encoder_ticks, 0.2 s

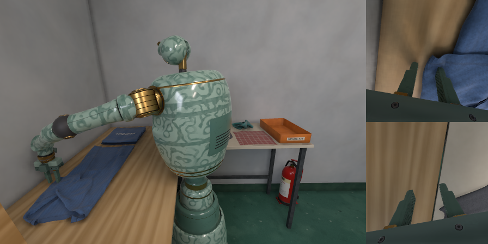R joints 84 70 -85 107 105 -93 -84, 475 -383 966, 18 -3 -98, -50 -87 -6, 43. L joints 78 50 -101 44 -101 75 -74, 526 524 819, 0 0 -100, -72 -69 0, 32. Torso joints 345. Base. Camera -504 629 1357, 65 -70 -31, -74 -67 -4
3006,2849,1084,3267,3237,986,1092,43,2936,2619,900,2554,896,2904,1207,32,345,0,0,2048

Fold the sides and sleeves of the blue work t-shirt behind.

3006,2848,1084,3267,3238,985,1092,43,2928,2611,904,2537,901,2900,1199,32,345,0,0,2048
